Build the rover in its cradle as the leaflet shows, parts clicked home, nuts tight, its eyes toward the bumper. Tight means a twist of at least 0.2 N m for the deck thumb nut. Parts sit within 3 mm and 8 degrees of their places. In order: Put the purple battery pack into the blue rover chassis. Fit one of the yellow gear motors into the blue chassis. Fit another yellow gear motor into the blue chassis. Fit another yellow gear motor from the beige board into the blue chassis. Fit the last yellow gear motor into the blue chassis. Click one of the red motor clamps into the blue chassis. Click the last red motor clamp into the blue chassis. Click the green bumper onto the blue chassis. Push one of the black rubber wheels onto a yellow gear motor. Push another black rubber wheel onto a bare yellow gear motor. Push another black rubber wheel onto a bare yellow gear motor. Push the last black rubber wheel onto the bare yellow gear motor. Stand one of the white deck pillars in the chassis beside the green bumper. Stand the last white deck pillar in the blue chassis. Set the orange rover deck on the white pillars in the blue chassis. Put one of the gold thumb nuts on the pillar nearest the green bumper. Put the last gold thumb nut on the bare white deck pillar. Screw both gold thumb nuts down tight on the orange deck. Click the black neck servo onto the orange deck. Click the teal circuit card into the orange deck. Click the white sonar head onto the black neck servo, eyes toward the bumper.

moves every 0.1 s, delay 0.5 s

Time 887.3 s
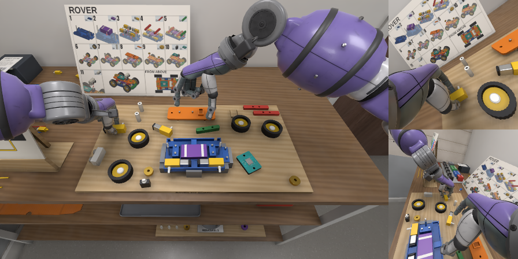C551 R502575330482592465415503553052t515501624i515592625m507544575r490541566e588548290 L442607339499600501510501401010t514470624i516434625m507455563r490457556e392528269 E500550

R501483505484505507500 L499490501i500499500m499500502r500500502
R500483505483505508500 L500492501
R500483505483505508500 L500495500m500500502
R500484505483505507500 Lm500500502
R500483505483505507500
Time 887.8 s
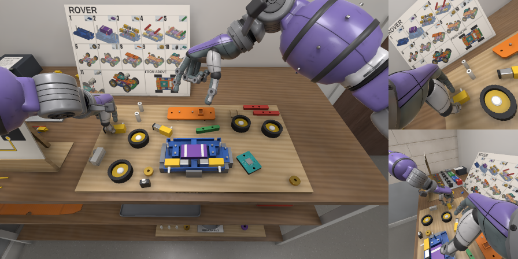C551 R502566332468576443419509558052t515501624i515592625m507544575r490541566e585547292 L442603339500600501509501400015t515474624i515431625m507457571r490460565e392526268 E500550

R500484504483505508500
R500484504483505508500
R501485504483504507500
R500484504483505508500
R500484504483505508500
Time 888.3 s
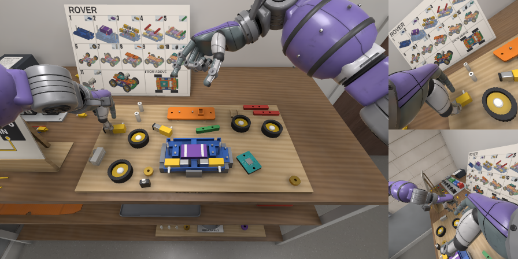C550 R501555334452548426423517561052t515501624i515592625m507544575r490541566e581548294 L442600339500600501509501400017t515476624i515430625m506457574r490460566e391525267 E500550

R500484503483505508500e503503498
R500484504483505508500
R500488505483505507500
R499492506484505507500
R498498507486504506500
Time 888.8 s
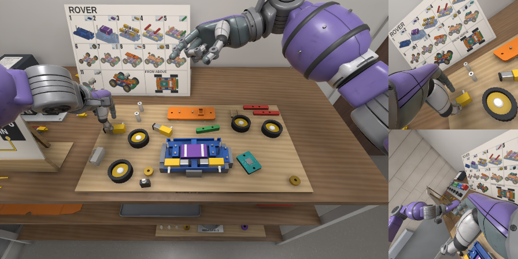C551 R501546336441516421425526561052t515501624i515592625m507544575r490541566e580550294 L442600339500600501509501400017t515476624i515430625m506457574r490460566e391525267 E500550

R498504507489503505500
R499504505494502503500
hold
hold
hold
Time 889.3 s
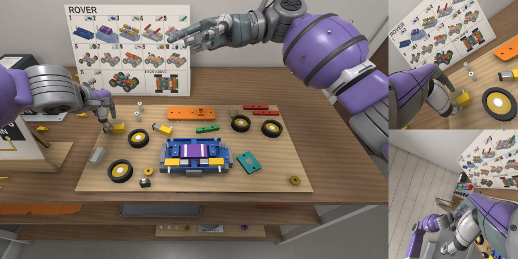C550 R500539339434486426427534559052t515501624i515592625m507544575r490541566e580553293 L442600339500600501509501400017t515476624i515430625m506457574r490460566e391525267 E500550

L500507501
L501515501t500499500i500502500
L501518500500501500500t500496500i500505500e504503506
L500515500e503504504
R500500500 L500508500500500500500i500505500e501502502
L500503500t499497500i500505500
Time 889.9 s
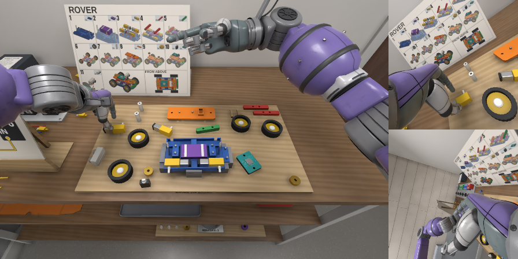C550 R500540340433480428427535558052t515501624i515592625m507544575r490541566e579555292 L442600339500600501509501400017t515476624i515430625m506457574r490460566e391525267 E500550

Li500505500
Lt500497500i501505500
Lt500497500i500505500
Li501505499
R497501500 L500499500t501487496i502515494m500500498r500500498
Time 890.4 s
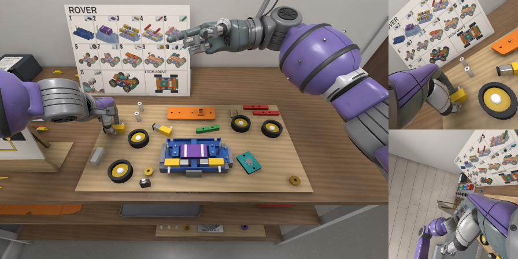C550 R500540340433480428427535558052t515501624i515592625m507544575r490541566e579555292 L442607339500600500509500400011t515472624i515435625m506457574r490460566e392527269 E500550

R485502502 L501490499500503502500t503476491i505524489m500500497r500500497
R473504504 L503481499500507503500t504472489i505525488m500500497
R470505501 L505479499499512505500t503472489i505525489m500500497r500500497
R474506497e488501502 L508483498499516507500m500500497r500500497
R486505497 L509485497499518509500m500500497
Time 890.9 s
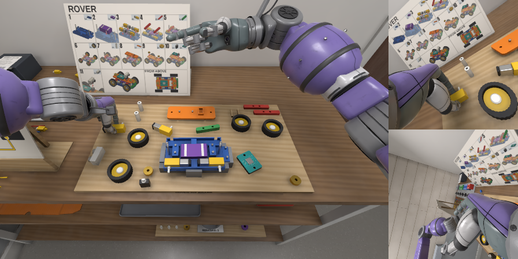C551 R500539340433481428427535558052t515501624i515592625m507544575r490541566e579555292 L442606339500600500509500400007t515470624i516440626m506457574r490460566e392526269 E500550

R496502498 L509486497499518509500i505526488m500500497r500499497e502492501
L509487497498518508500e500498500
L508486497499518508500m500500497r500499497
L508486497500518508500
L509485497500518508500m500500497r500499498
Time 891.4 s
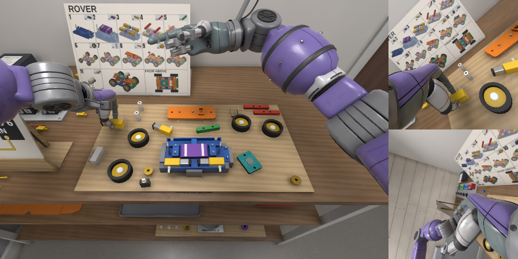C551 R488542340434480428427535558052t515501624i515592625m507544575r490541566e572556294 L444598339491600500490500401005t515469624i516441625m506456570r490460561e392521268 E500550

L508485496501517509500
L507485496503517509500
L506485496504517508500m500499498r500499499
L506486497505517508500
L506485497506518508500
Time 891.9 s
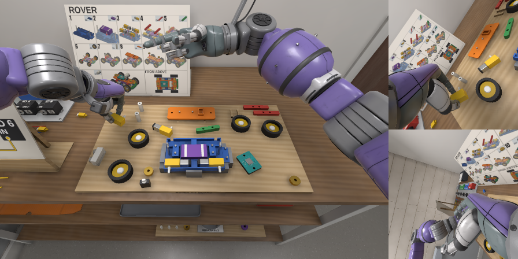C550 R487543340433480428427535558052t515501624i515592625m507544575r490541566e572556294 L448591337477597505458494409005t515469624i516441625m506456566r490458558e393519269 E500550

L506485496506517508500e496499494
L505486496506516508500
L505486496506517509500
L505485497506517509500
L505486496506517508500
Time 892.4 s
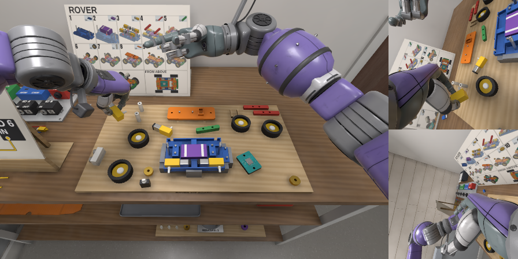C551 R488543340433480428427535558052t515501624i515592625m507544575r490541566e572556294 L451583336465592520433491426005t515469624i516441625m506455563r490457556e392515267 E500550

L505486496506517508500e495502493
L504486496506517508500e494503492
L504486497505517508500
L505485497506517508500
L505486496506517509500
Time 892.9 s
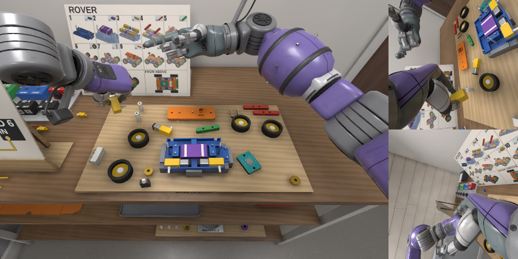C551 R488543340433480428427535558052t515501624i515592625m507544575r490541566e572556294 L453576335461583540417487446006t515469624i516441625m506455563r490457556e391514264 E500550

L504486497506516508500
L502492498503510505500t505474490
hold
L500500500
hold
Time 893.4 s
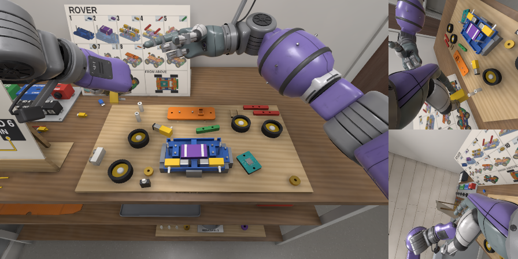C551 R488543340433480428427535558052t515501624i515592625m507544575r490541566e572556294 L456567334466571562406477474006t515469624i516441625m506455563r490457556e388514260 E500550

L500499500501501500500
L501494499503507503500
R499500501 L503489497505513506500e497504495
L504486497506517508500e496508495
R500500500 L504486497506517509500
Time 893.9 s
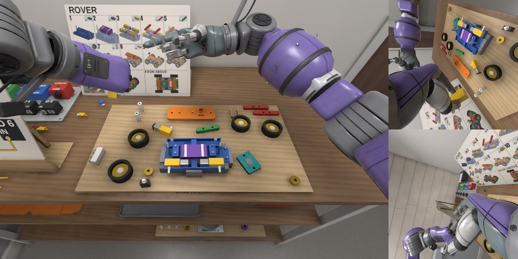C551 R488543340433480428427535558052t515501624i515592625m507544575r490541566e572556294 L457564333470567568405472485006t516469624i516441625m506455563r490457556e388513259 E500550

L503485497506517509500
L504486497506517508500
L504485498506517508500
L503485498506517508500e498501496
L503486498506517508500t503473489e498504497
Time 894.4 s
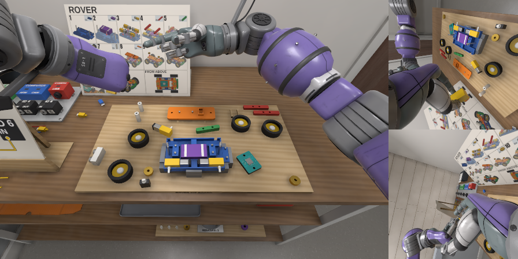C550 R487543340433480428427535558052t515501624i515592625m507544575r490541566e572556295 L459560333476560576406466498006t516469624i516441625m506455563r490457556e387515257 E500550

L503487498506517508500e499500497
L503486498506517509500e499499498
L503484498506517509500e499497498
L503485498506517508500
L503485498506517508500
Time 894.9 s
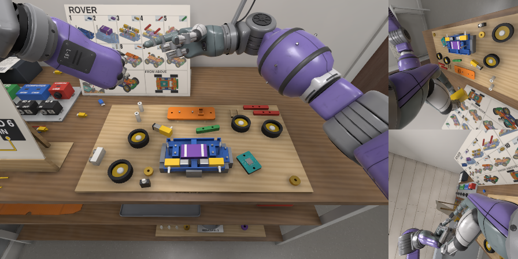C551 R487543340433480428427535558052t515501624i515592625m507544575r490541566e572556294 L461551332496547588417449523006t516469624i516441625m506455563r490457556e385515254 E500550

L503486499506517508500
L503485499506518509500
L504486499507518509500e501502504
L504488498507517508500
L505493498507516507500
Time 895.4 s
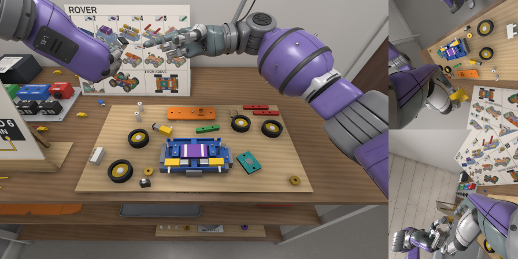C550 R487543340433481428427535558052t515501624i515592625m507544575r490541566e572556294 L464544331515539591434436539005t516468624i516441625m506455563r490457556e385514253 E500550

L507496498509517506500
L508503497510517505500
L509506497510516505500
L510509497510516504500
L511509498510515503500
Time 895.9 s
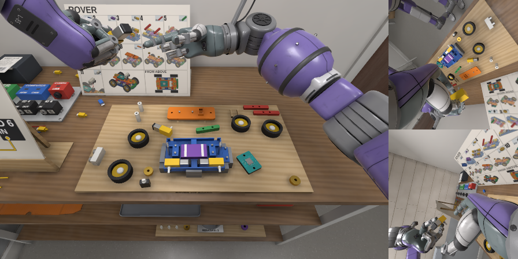C551 R487543340433480428427535558052t515501624i515592625m507544575r490541566e572556294 L466536329539532586460422548005t516468624i516441625m506455563r490457556e386514255 E500550

L513508505507510502500
L515506511504506502500e508495514
L511504509
hold
hold
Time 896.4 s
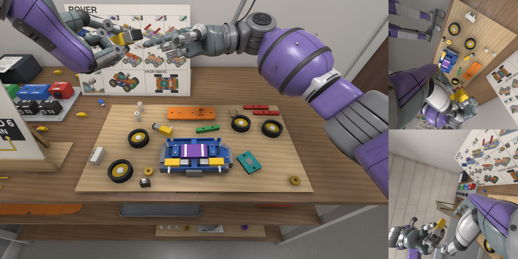C550 R487542340433481428427535558052t515501624i515592625m507544575r490541566e572556294 L472537328560523577480412542005t516468624i516441625m506455563r490457556e385517255 E500550

L499500500t502474490
R500499500
R504496497505498498500
R507493494511497495500
R509494493515496493500
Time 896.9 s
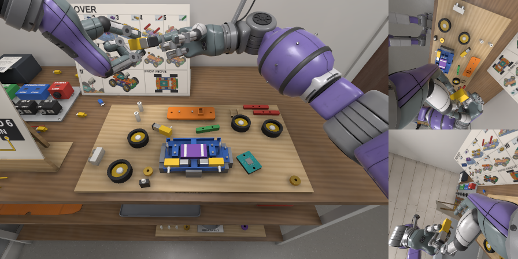C551 R487542340433480428427535558052t515501624i515592625m507544575r490541566e572556294 L477540330567520572487408538005t516468624i516441625m506455563r490457556e387516259 E500550

R508499494516495493500
R506506495517495493500
R505511496517495492500 L500499501499499499500
R505514496517495492500 L500495506496495499500
R504515496518495492500 L499491511492491498500
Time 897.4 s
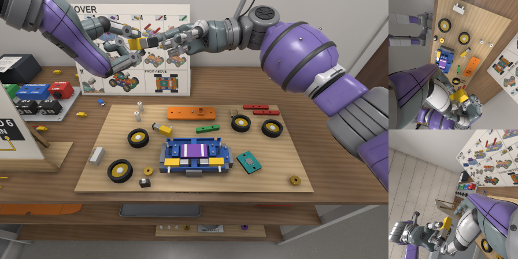C551 R489541338434488426427533559052t515501624i515592625m507544575r490541566e573554295 L477540331567520572487408538005t515468624i516441625m506455563r490457556e388516259 E500550

R504516496518495492500e505492500 L499492515489488497500
R504516496517495492500e506492500 L499495515488487496500
R503515495517495492500 L499503513487486496500
R503516495517495492500 L499510511487485496500
R503515495517495492500 L500516509487486496500
